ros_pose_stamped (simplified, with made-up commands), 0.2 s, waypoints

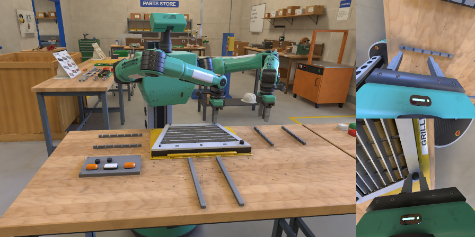R 384 165 59, 0 -1 -100, -97 25 0, 19. L 491 390 88, 0 0 -100, 97 -26 0, 70. Base. Camera 1454 -451 509, -88 34 -34, 35 94 1
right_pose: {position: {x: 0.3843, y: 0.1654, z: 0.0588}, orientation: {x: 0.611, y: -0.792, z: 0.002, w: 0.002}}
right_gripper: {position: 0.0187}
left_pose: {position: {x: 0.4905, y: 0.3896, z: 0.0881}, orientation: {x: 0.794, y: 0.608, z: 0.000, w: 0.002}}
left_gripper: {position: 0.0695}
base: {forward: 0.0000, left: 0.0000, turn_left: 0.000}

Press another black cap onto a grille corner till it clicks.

right_pose: {position: {x: 0.3839, y: 0.1660, z: 0.0503}, orientation: {x: 0.612, y: -0.791, z: -0.001, w: 0.001}}
right_gripper: {position: 0.0078}
left_pose: {position: {x: 0.4905, y: 0.3895, z: 0.0882}, orientation: {x: 0.794, y: 0.608, z: 0.000, w: 0.002}}
